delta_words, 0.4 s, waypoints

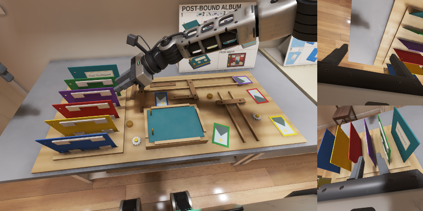R -136 319 342, -83 54 -10, -11 1 99, 32. L -483 249 292, 0 100 0, 99 0 11, 110. Base. Head -7 52. Camera 464, 0 79 62, 100 0 0

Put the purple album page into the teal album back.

R left 46 down 30 near 5 tipaway 0 L right 0 B500500500
